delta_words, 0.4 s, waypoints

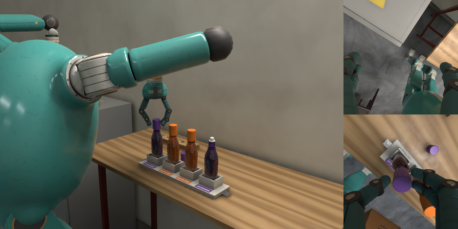R -59 326 1113, 2 100 -1, 99 -2 12, 33, tips 0 -26 146, 12 25 147, -12 24 147. L -536 204 1443, -1 100 0, 97 0 -25, 126, tips 0 75 145, 12 -74 147, -12 -74 147. Base. Camera 501, 0 26 97, 100 0 0

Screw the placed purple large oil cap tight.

R right 1 down 1 near 1 ccw 53 open 2t500499500i500500500m500501500 L right 0 tipaway 0 B500501500
